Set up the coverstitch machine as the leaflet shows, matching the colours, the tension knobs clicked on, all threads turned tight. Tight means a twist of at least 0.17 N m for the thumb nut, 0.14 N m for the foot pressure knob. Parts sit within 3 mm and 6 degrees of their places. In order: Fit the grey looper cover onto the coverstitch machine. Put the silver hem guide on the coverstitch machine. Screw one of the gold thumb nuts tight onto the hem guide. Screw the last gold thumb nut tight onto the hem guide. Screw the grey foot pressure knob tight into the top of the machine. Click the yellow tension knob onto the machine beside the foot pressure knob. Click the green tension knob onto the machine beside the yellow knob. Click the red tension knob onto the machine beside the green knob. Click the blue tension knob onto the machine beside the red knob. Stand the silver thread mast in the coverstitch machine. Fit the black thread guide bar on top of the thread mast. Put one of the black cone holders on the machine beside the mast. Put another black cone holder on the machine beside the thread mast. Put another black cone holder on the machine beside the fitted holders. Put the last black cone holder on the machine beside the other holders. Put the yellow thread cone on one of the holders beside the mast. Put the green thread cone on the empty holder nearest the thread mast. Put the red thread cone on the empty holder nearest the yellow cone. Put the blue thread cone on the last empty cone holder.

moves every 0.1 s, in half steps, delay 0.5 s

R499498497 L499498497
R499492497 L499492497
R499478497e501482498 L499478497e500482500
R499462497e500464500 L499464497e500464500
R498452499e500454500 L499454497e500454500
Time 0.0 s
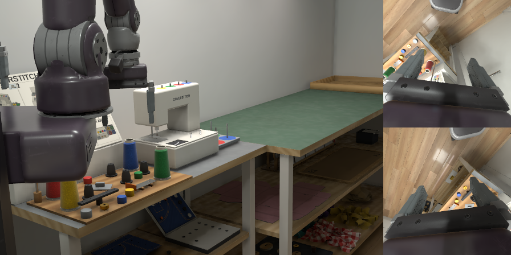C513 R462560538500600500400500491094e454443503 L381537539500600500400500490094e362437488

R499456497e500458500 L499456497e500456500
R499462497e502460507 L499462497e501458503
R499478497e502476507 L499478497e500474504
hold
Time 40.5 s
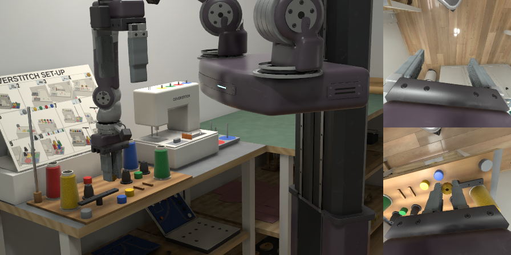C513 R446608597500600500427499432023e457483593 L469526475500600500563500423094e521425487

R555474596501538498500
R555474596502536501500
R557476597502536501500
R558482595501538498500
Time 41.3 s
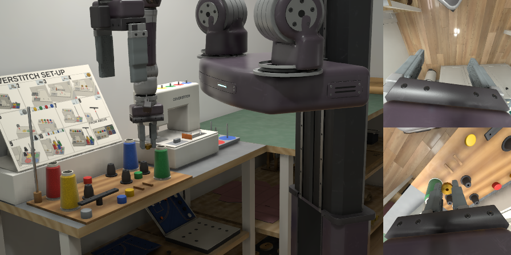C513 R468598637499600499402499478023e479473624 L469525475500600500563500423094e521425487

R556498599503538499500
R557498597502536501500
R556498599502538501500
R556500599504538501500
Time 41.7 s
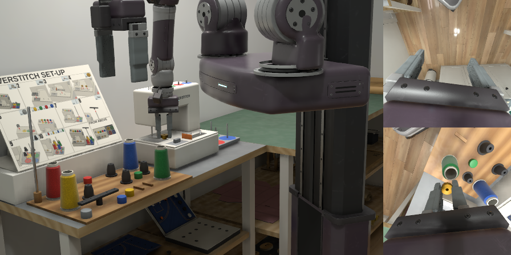C513 R478597655499600499400499502023e490474636 L469525475500600500563500423094e521425487

R554502598504536501500
R552502599503536503500
R550504599503536503500
R543512589504530501500
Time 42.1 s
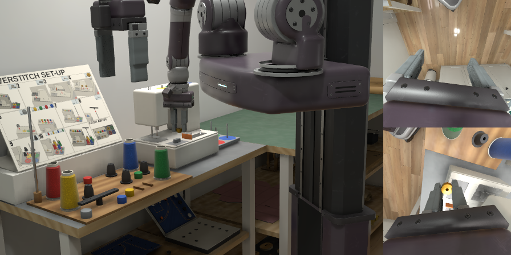C513 R489597676498600499404498529023e500478646 L469525475500600500563500423094e521425487

R532518579503522499500
R520522555503514499500
R510524534
R503514514
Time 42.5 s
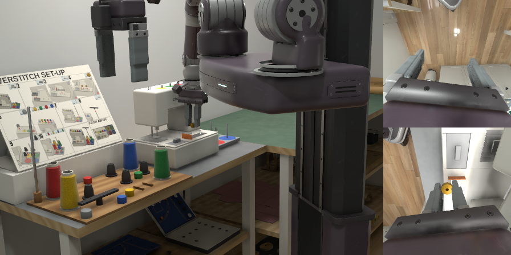C513 R501598699496600501417496555023e509486653 L469525475500600500563500423094e521425487

R500504504
hold
hold
hold
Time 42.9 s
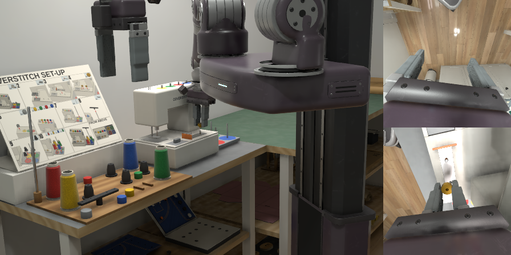C513 R505603709496600502421496562023e512497658 L469525475500600500563500423094e521425487

hold
R499496497
hold
hold
R501498496
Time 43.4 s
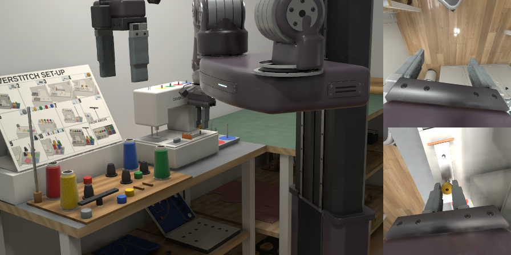C513 R505603710496600503421495562023e512498658 L469525475500600500563500423094e521425487

hold
R501498498
R498500499
R496502500
R496504500
R498508499
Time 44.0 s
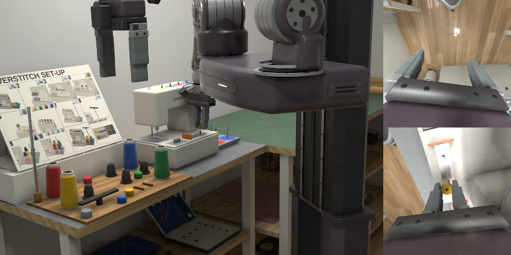C513 R505603710496600503421495562023e512498658 L469525475500600500563500423094e521425487

R499510497
R501508498
R501508498
R501510496
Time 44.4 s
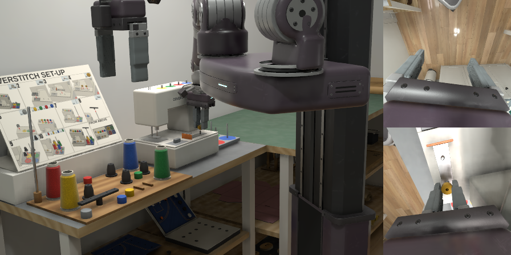C513 R504604710496600503421496562023e512499659 L469525475500600500563500423094e521425487

R501510496
R501506496500500500490
hold
hold
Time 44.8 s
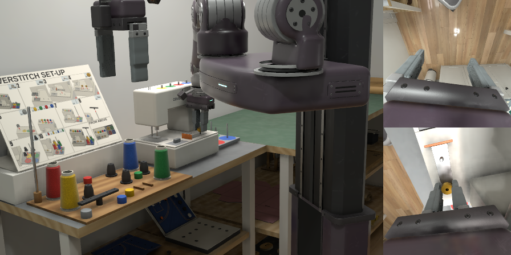C513 R504607710496600503421495562023e512501659 L469525475500600500563500423094e521425487

hold
hold
R501498498
hold
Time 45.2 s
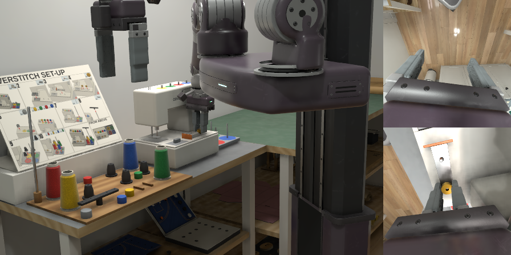C513 R504607710497600503421496562022e512502659 L469525475500600500563500423094e521425487

hold
hold
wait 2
R501498498500500500510
R501498496500500500506
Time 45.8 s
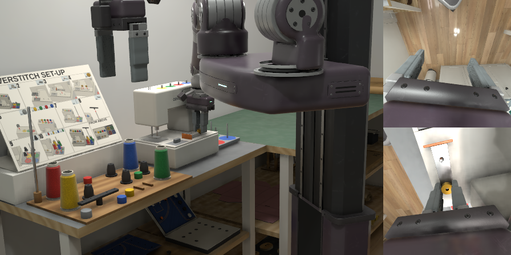C513 R504607710497600503421496562022e512502659 L469525475500600500563500422094e521425487

hold
R501498498
R497500501504500506500
R494502504509502514500
R489500496511502515500
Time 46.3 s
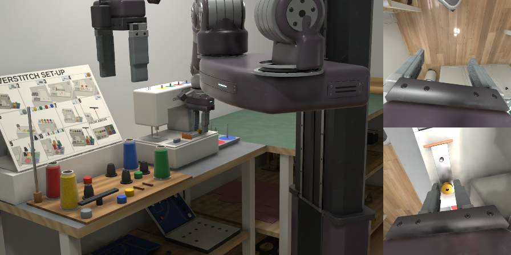C513 R504607710497600502421496562028e512502659 L469525475500600500563500423094e521425487

R480498479
R482498474
R496498477
R522498500
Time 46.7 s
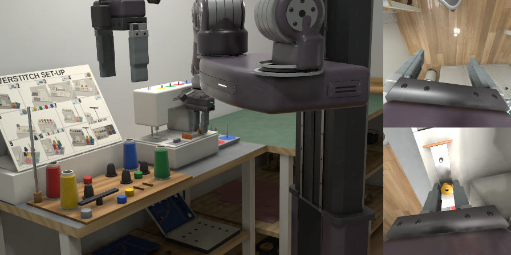C513 R503608711492600505422490562029e513501658 L469525475500600500563500423094e521425487

R550496536
R550498549
R521500536
R485500501
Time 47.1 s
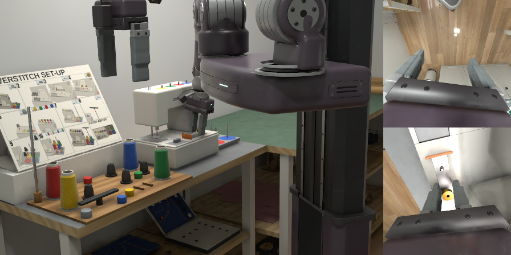C513 R501608706489599509422486562028e513498657 L469525475500600500563500423094e521425487

R451496460
R455496444
R482496459
R517498494
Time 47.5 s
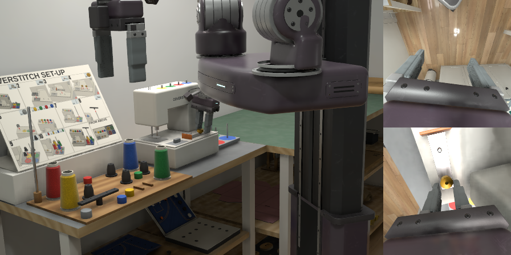C513 R507608715488599508422486562028e517503659 L469525475500600500563500423094e521425487

R551498535
R551498552
R524500539
R485498501
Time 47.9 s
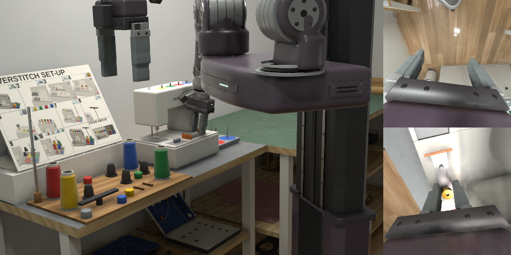C513 R501608707489599509422486562028e512498657 L469525475500600500563500422094e521425487

R452496458
R455496444
R482496459
R517498494
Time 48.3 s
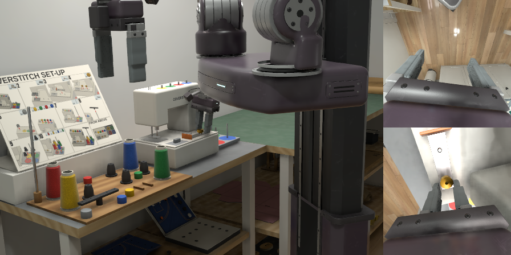C513 R507608715488599508422486562028e517503659 L469525475500600500563500423094e521425487

R553500535
R551500552
R522500538
R482498502
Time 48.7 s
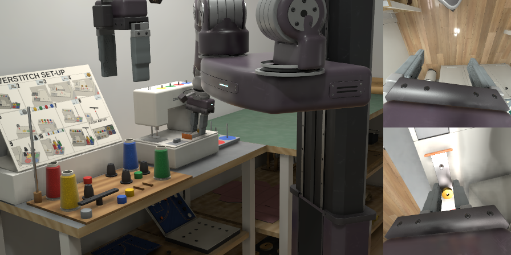C513 R501608707489599509422486562028e512498657 L469525475500600500563500423094e521425487

R451496460
R456496442
R480496458
R517498494
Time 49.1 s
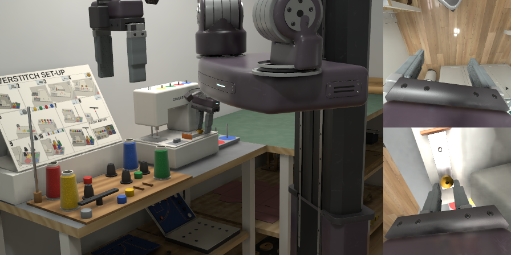C513 R507608715488599508422486562028e517503659 L469525475500600500563500423094e521425487

R553500535
R551498552
R522498538
R484498502
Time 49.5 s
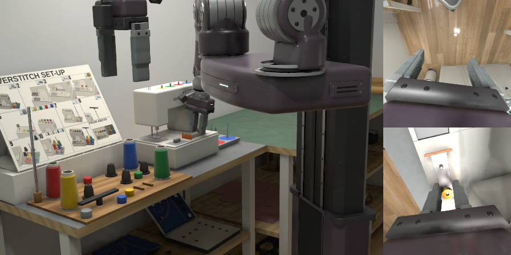C513 R501608707489599509422486562028e512498657 L469525475500600500563500423094e521425487

R451496460
R454496442
R480496458
R517498494
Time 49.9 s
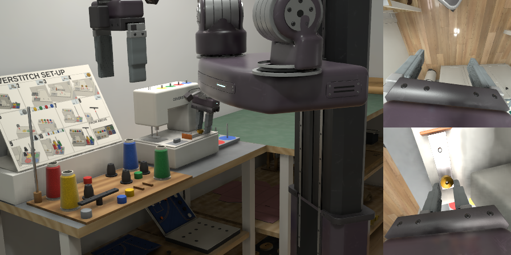C513 R507608715488599508422486562028e517503659 L469525475500600500563500423094e521425487

R553500535
R550500554
R522500536
R484498502
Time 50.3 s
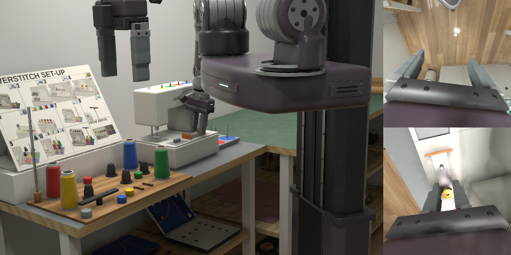C513 R501607707489599509422486562028e512498657 L469525475500600500563500423094e521425487

R451496460
R454496442
R478496457
R517498494
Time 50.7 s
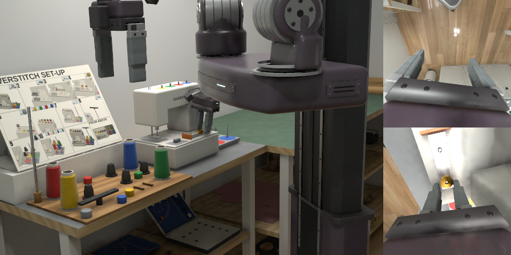C513 R507608715488599508422486562028e517503659 L469525475500600500563500423094e521425487

R553500535
R551498552
R522500538
R484498502
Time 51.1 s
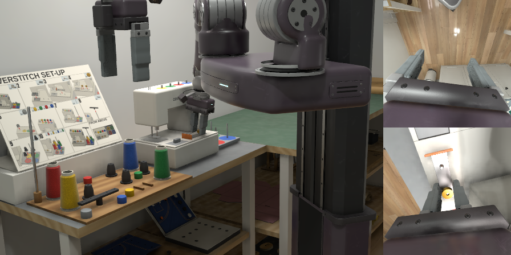C513 R501608707489599509422486562028e512498657 L469525475500600500563500423094e521425487

R451496460
R453496443
R474496462
R496498483
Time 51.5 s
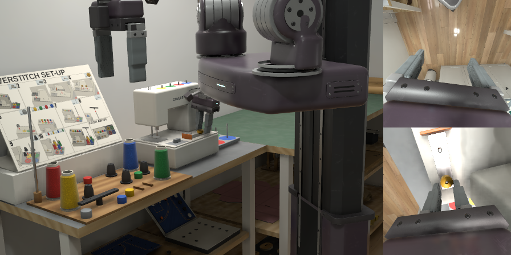C513 R507608715488599508422486562028e517503659 L469525475500600500563500423094e521425487

R505500493
hold
hold
R501496496
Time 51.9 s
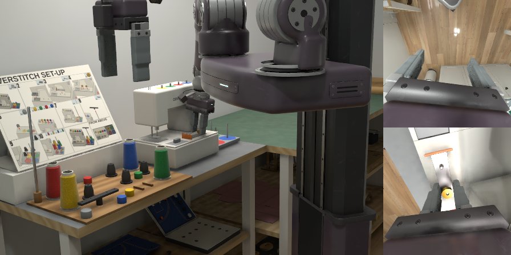C513 R501608707489599509422486562028e512498657 L469525475500600500563500422094e521425487

R502496494
R505498493
R522498510
R546498541
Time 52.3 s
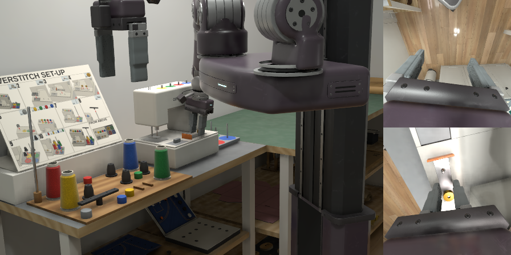C513 R501608707489599508422486562028e512498657 L469525475500600500563500423094e521425487

R548500553
R521500536
R484498502
R452496462
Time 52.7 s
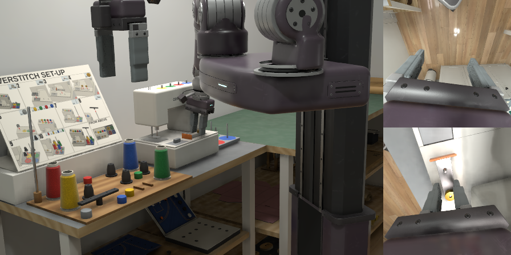C513 R502608707488599509422486561030e513498657 L469525475500600500563500423094e521425487

R456498442
R480496458
R518498492
R553498535
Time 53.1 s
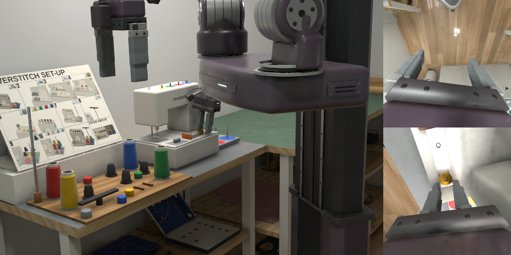C513 R506608714488599508422486562028e516503659 L469525475500600500563500423094e521425487

R551498552
R522500538
R484498502
R451496460e468480483 Le499500502
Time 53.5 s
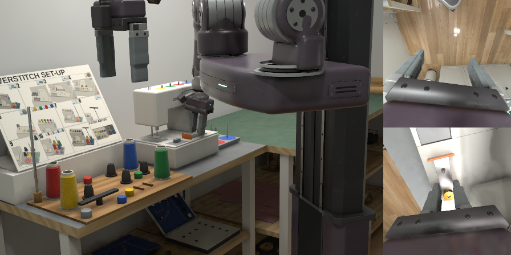C513 R502608707489599509422486561030e513498657 L468526474500600500563500423094e521425487

R454496442
R480496456
R509498487500500500503
R527500523498500499500
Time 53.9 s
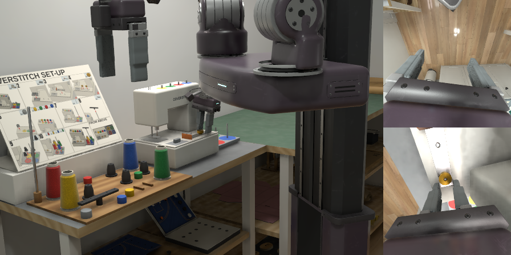C513 R505608713489599508422486562030e516503659 L470525475500600500563500422094e521425487

R525500535497486497500
R511500521500460494500
R500498506503442493500
R496496500505434493500
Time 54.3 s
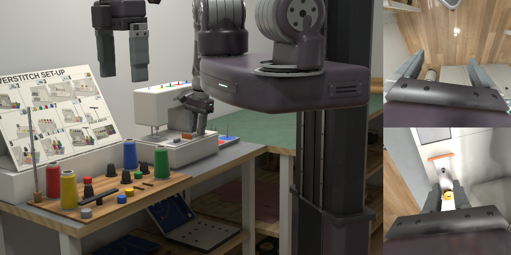C513 R502608706489599509422486561032e513498656 L468526474500600500563500423094e521425487

R497496497506448496485
hold
R501498498501494498500
hold
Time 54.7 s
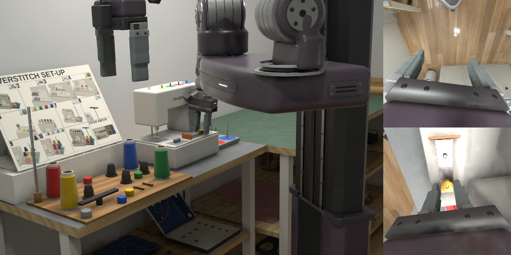C513 R505608712491599506409489540032e514502658 L469525475500600500563500423094e521425487

hold
R500498500501500503492
hold
hold
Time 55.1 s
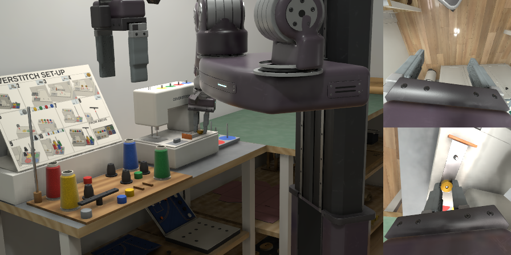C513 R504608712492599506402491518024e514502658 L469525475500600500563500423094e521425487

R501498498499524502500
R503498499497548503500
R501498498500494500500
hold
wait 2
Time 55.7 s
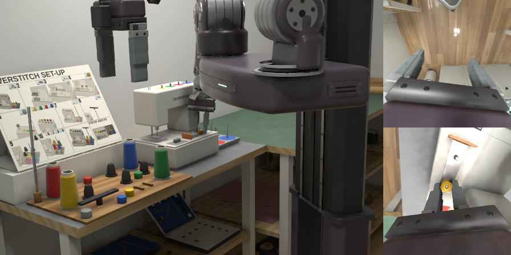C513 R504608712492599506402491519024e513502658 L469525475500600500563500423094e521425487

hold
R501498496501506503490
R503498497501514503500
R503498497499512502500
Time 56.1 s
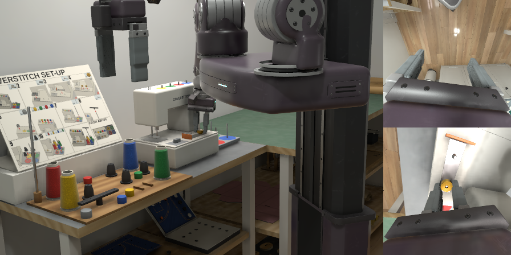C513 R504608712492600506403491521024e513502658 L469525475500600500563500423094e521425487

hold
R503496497499502502500
hold
hold
hold
